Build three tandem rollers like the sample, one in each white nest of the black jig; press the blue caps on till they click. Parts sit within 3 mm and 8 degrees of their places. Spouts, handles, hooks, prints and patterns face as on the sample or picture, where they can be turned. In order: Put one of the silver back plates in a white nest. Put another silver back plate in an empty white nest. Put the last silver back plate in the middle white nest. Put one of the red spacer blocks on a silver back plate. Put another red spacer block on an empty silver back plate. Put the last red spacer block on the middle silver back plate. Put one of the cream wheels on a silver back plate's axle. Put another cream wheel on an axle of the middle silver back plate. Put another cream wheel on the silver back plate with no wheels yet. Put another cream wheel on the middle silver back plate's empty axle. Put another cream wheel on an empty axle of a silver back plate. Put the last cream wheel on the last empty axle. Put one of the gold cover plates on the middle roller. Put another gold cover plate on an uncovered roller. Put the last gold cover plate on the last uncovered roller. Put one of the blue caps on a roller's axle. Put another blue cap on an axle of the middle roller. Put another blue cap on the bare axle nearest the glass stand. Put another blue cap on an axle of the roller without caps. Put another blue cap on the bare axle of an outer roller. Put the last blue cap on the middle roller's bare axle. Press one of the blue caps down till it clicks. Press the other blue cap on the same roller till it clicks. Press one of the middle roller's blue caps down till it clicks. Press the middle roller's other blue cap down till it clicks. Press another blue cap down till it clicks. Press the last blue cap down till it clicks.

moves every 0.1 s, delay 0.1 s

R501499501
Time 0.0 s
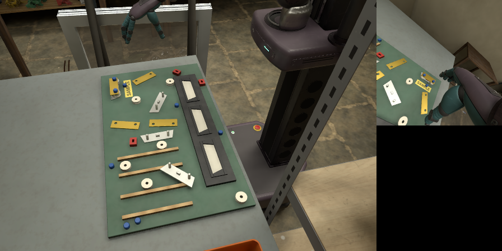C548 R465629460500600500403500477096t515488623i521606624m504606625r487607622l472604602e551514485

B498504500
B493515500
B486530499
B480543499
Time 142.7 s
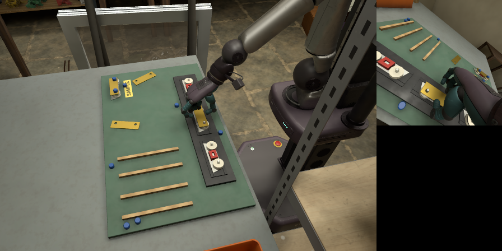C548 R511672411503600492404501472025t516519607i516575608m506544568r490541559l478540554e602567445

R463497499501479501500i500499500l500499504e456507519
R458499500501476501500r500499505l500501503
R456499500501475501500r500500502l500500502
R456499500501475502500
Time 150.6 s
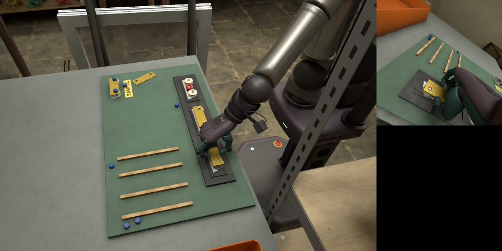C548 R521674372504599489403501476016t517525607i517567608m506545563r490542556l478541551e598568434

R500505501
hold
hold
hold
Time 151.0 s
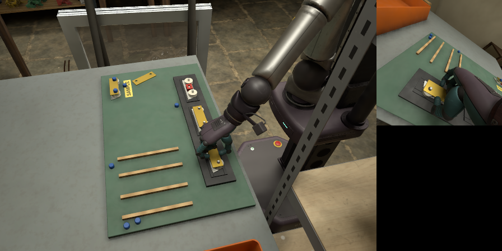C548 R521675372504599489403501476016t517525607i517567608m506545563r490542556l478541551e597568433

Rt501505498i501495498
R501499501t500501500i500498500
R501498501t500499500i500501500
R500495501t499496501i499504500
R499491504500501500500t499494500i499507500m500500501r500500501
R496486508500503500500m500499505r500498503l501499504
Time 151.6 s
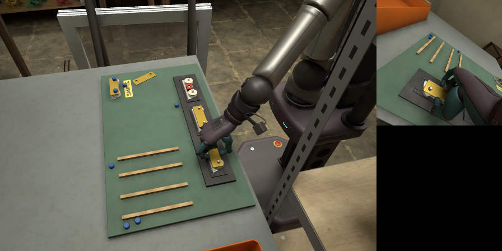C548 R521675372504599489403501476019t517523608i517570608m506545563r490542556l478541551e597568433

R489487519501506500500t500497499m500498507r500498506l500499503
R481490531501510500500m500498508r500499504l501498506
R472494545502514501500t500500499m500500506r500500503
R467497555502517501500m500501504r500500502l501499504
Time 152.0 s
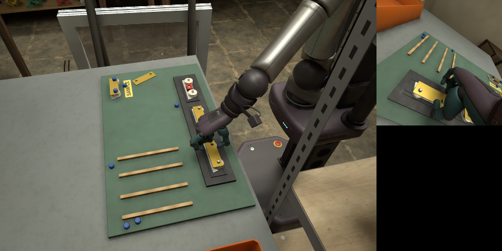C548 R517671378503599489401502483024t517519607i516574608m506542570r490540561l478540556e599568435

R464498560502519501500m500501503r500500502
R462499562502520500500r500500502l500500502
R461499563502521500500r500500502
R461500563502521500500r500500502
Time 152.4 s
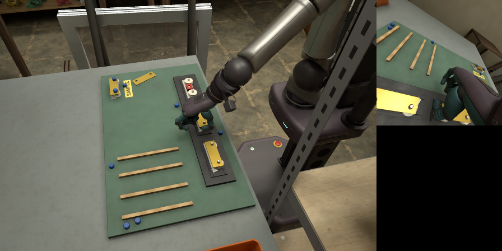C548 R506671396501600491400501504025t516519606i516574608m506544574r490540564l479539559e598568436

R462499563503520500500r500500502
R462500563503520500500
R462499563503520500500
R462500563502521500500
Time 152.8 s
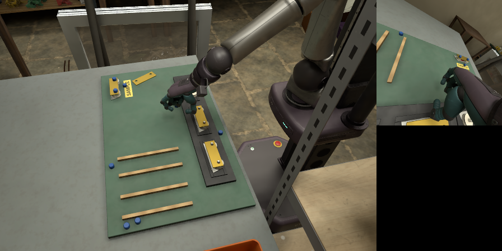C548 R493671416500600494403501526025t516519606i516574608m506544574r490540566l479539560e592569434

R461499563502521500500
R461499563502521500500
R461499562502520500500
R462499562503520500500
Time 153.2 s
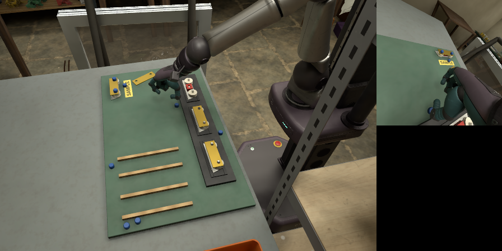C548 R482671434499600495411501545025t516519606i516574608m506544574r490540566l479539560e583571432

R462500562503520500500
R462502562502520499500
R463509560502519499500
R466518555501518499500
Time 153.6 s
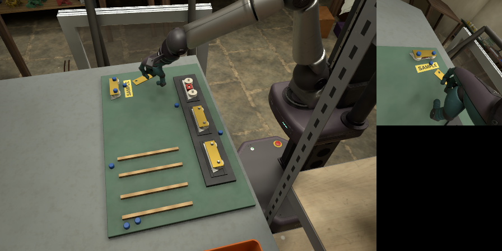C548 R468671456499600499425500566025t516519606i516574608m506544574r490540566l479539560e571576431

R474522543501514500500
R482522531501510500500
R490515518
hold
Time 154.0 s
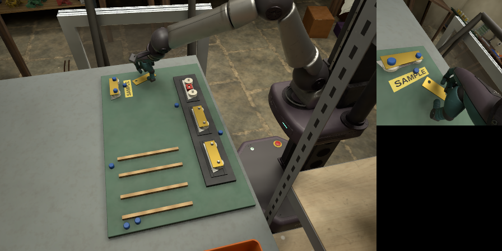C548 R460678469500600500435501576025t516519606i516574608m506544574r490540566l479539560e557584432

hold
hold
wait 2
R499501500t500501500i500498499
R496503500500501500500t500503500i501496499m500500498r500500499l500500499
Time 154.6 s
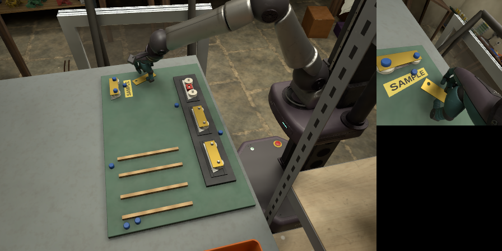C548 R459679470500600500436500577025t516519606i516574608m506544574r490540566l479539560e555586432

R495506500t500501500i500499499m501500500r500499500l501500500
R496508500t500503500i500497500m500500499r500500499l500500499
R498508500t500499500i500499500m500500501r500500501l501500500
R500507500t500502500i500497500m500500499r500500499l500500499
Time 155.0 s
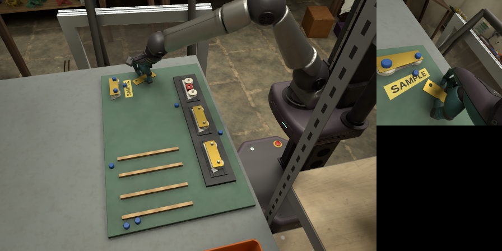C548 R457681470500600500437500577021t516521606i517571607m507544573r490540566l479539559e553587431

Ri500501500m500500501r500500501l500500501
hold
hold
Rt501504500i500496501
R500500500
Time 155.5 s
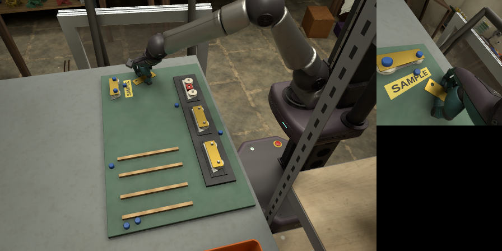C548 R457683470500600500437500577019t516523606i517571607m506544574r490540566l479539560e552588431

Rt501504500
R501500500t500498500i500499500
Rt500501499i500498499m500500499r500500499l500500499
Rt500503499i501496499m500500497r500500497l501500497
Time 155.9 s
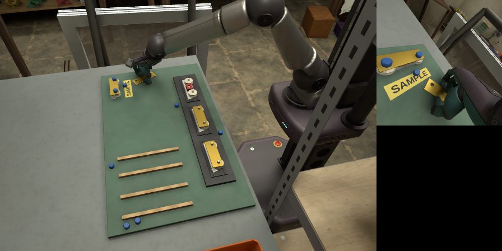C548 R457682470500600500437500577016t517525606i517568608m506544574r490540566l479539560e552588431

R501498500t500503499
R501496500t501504499i501496499m500500497r500500497
R502490500500501500500i500495499m500500497r500500497l500500498
R503483500500502500500t500505499i500495498m500500497l500500498
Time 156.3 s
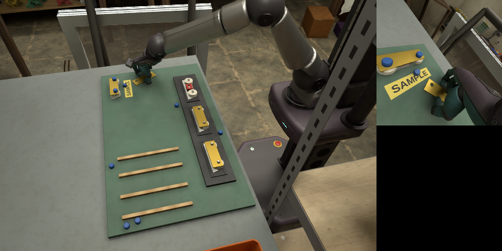C548 R457682470500600500437500577015t517525606i518568608m506544571r490540563l479539557e552588431

R506474499500507500500i501494498m500500497r500500497l500500498
R510468497500512500500t500506498i501493497m500500497r500500497l501501498
R515471495500518500500
R518479494500522500500t500507497m500500497r500501498l500501498
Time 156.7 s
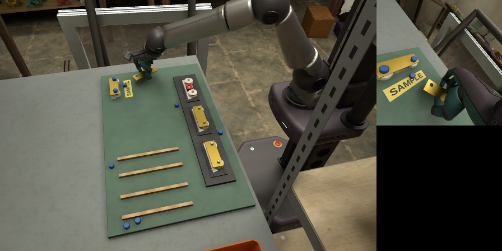C548 R459674469500600500443500582015t517525607i517567608m506544567r490540560l479540554e555586430

R520489493500524500500
R521494493500525500500
R521498493500526500500m500501498r499501498l500501498
R521499493500526499500
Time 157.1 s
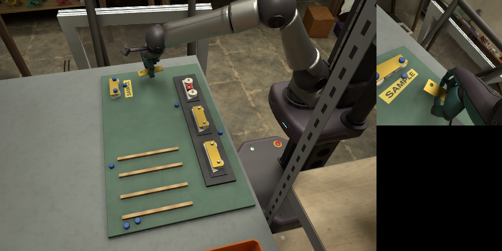C548 R465670467500600500467500594015t517525607i517568608m506544565r490541558l479540553e558586425

R521500493500526499500e497506489
R521500493500526499500r500501499l500501499e497506491
R522499494501526500500
R522499494500526500500
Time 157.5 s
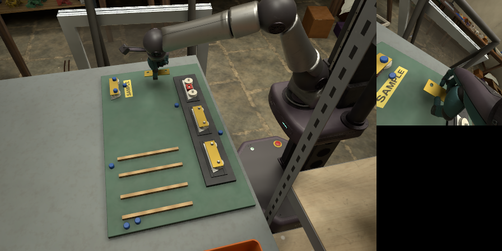C548 R471671465500600500495500600016t517525607i517568608m506545563r490542556l478542551e557587421

R522500493500526500500
R521500493500527499500
R521499493500526499500
R521499493500526499500
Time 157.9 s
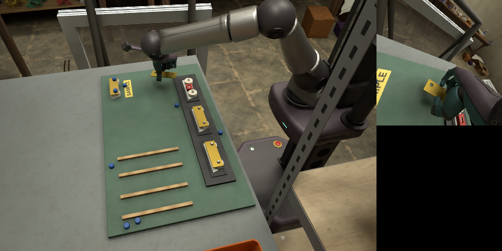C548 R478671463500600500524500597016t517525607i517568608m506545563r490542556l478542551e557589418

R522499493500526500500
R521500494500526500500
R521499493500526500500
R521500493499526500500
